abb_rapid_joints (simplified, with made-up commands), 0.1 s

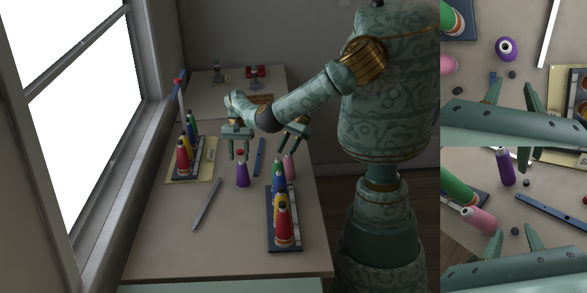R joints 31 33 -73 112 39 -59 -146, 352 -6 64, 34 54 -77, 85 -53 1, 44. L joints 58 9 -71 64 86 -116 5, 496 93 79, -2 19 -98, 100 9 0, 44. Torso joints 436. Base. Camera -159 1555 936, 40 -80 -45, -91 -39 -11
T_ROB_R: MoveAbsJ [30.6,32.5,-73.4,111.9,39.2,-58.7,-146.3], v10, fine, tool0;
T_ROB_R: g_MoveTo 44.3;
T_ROB_L: MoveAbsJ [58.1,8.5,-71.1,63.7,86.2,-115.6,4.7], v10, fine, tool0;
T_ROB_L: g_MoveTo 44.4;
Set_torso [436.5];
Set_base [0.0,0.0,0.0];

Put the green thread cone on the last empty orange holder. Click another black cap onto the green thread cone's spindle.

T_ROB_R: MoveAbsJ [30.6,32.6,-73.4,111.9,39.2,-58.6,-146.4], v10, fine, tool0;
T_ROB_L: MoveAbsJ [57.0,7.7,-71.1,61.2,82.9,-111.7,1.7], v150, fine, tool0;
Set_base [-0.1,0.1,0.0];
